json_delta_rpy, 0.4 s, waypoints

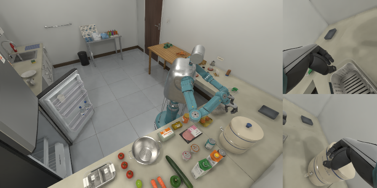R 480 -309 1037, 17 0 -99, 99 0 17, 20, tips 16 29 124, 21 65 126, 4 64 126. L 581 -7 875, 10 0 -100, -92 -38 -9, 14, tips 15 -32 125, 21 -61 126, 4 -61 125. Base. Camera -45 -1256 1950, -23 70 -68, 95 31 -1

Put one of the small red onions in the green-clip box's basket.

{"right": {"grip": 0.22, "thumb": {"thumb_x": 0.1, "thumb_y": 0.1, "thumb_z": -0.6}, "index": {"index_x": 0.0, "index_y": -0.1, "index_z": 0.0}, "middle": {"middle_x": -0.1, "middle_y": 0.7, "middle_z": -0.4}}, "left": {"position": {"x": 0.0, "y": 0.1, "z": 16.3}, "rotation": {"roll": 0.1, "pitch": 0.1, "yaw": 0.0}, "thumb": {"thumb_x": 0.0, "thumb_y": -0.1, "thumb_z": 0.0}, "index": {"index_x": 0.0, "index_y": 0.1, "index_z": 0.0}, "middle": {"middle_x": 0.0, "middle_y": 0.1, "middle_z": 0.0}}}
